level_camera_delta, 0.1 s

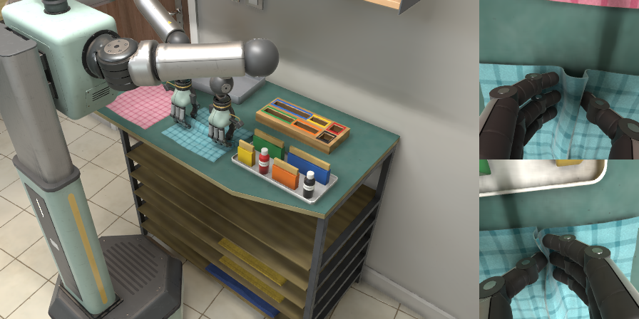R -63 998 1284, -1 100 -2, -67 -2 -75, 0, tips 0 -22 143, 23 -8 143, 0 -5 144, -23 -2 143. L -203 997 1410, -1 100 -1, 66 2 75, 20, tips 0 33 145, 23 -10 146, 0 -5 147, -23 -8 146. Base. Camera 1016, 0 64 77, 100 1 0

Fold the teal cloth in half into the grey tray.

R500501500t500508498i500500500m500497498r500499500 L500501500500500500490t500494499i500505500m500505500r500500500 B500500500
